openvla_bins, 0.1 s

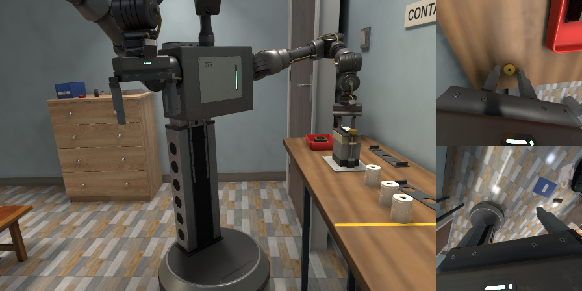R -153 -68 636, 5 96 27, -78 21 -60, 110. L 549 -58 1254, 5 96 27, -90 -7 43, 38. Base. Camera 1160, -5 -96 -27

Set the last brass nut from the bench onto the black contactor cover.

128 128 128 128 128 128 255 128 131 129 127 115 124 87 128 128 128
